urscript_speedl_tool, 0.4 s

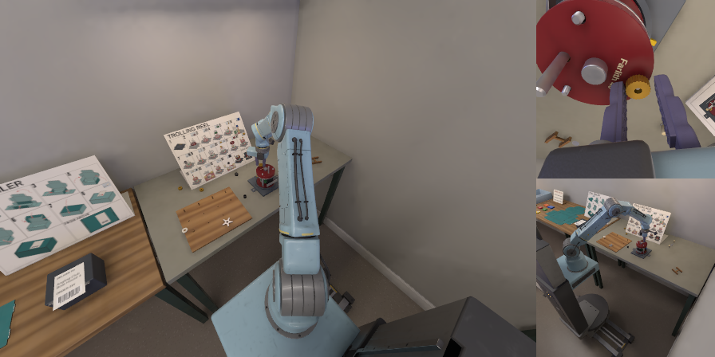R -27 597 717, 0 100 0, -96 0 28, 25. Base. Camera 1512, 0 70 71, 100 0 0

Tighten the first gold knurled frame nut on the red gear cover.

speedl(in_tool([0.001, 0.000, 0.000, 0.00, 0.00, -0.01]), a=5)
rq_move(204)
set_base([0.000, 0.000, 0.000])
